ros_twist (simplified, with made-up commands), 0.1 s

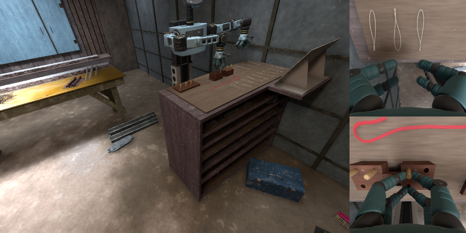R 429 -13 968, 1 0 -100, 1 -100 0, 4, tips 19 -8 129, 19 12 130, -19 5 130, -19 -5 130. L 343 359 1024, 0 0 -100, 0 -100 0, 34, tips 19 25 109, 19 -25 110, -19 -25 110, -19 25 110. Base. Camera 1301 -957 1403, -71 41 -57, 55 83 -8

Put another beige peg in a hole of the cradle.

right_twist: {linear: {x: 0.002, y: 0.004, z: 0.033}, angular: {x: 0.00, y: 0.00, z: 0.00}}
right_gripper: {position: 0.005}
right_thumb: {thumb_x: 0.000, thumb_y: -0.053, thumb_z: 0.017}
right_index: {index_x: 0.000, index_y: 0.073, index_z: 0.026}
right_middle: {middle_x: 0.000, middle_y: 0.072, middle_z: 0.031}
right_ring: {ring_x: 0.000, ring_y: -0.072, ring_z: 0.031}
left_twist: {linear: {x: 0.004, y: 0.000, z: -0.001}, angular: {x: 0.00, y: 0.00, z: 0.00}}
left_gripper: {position: 0.034}
left_thumb: {thumb_x: 0.000, thumb_y: 0.000, thumb_z: 0.000}
left_index: {index_x: 0.000, index_y: 0.000, index_z: 0.000}
left_middle: {middle_x: 0.000, middle_y: 0.000, middle_z: 0.000}
left_ring: {ring_x: 0.000, ring_y: 0.000, ring_z: 0.000}
cmd_vel: {linear: {x: 0.000, y: 0.000}, angular: {z: 0.00}}
